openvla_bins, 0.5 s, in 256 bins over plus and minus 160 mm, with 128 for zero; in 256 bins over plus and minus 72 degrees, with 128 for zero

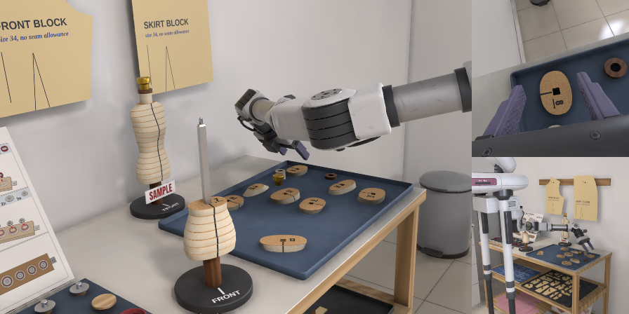R 155 -12 1301, 53 48 70, 72 18 -67, 64. Base. Camera 1213, -5 -95 -30

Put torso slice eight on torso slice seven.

135 153 142 128 128 128 148 128 128 128
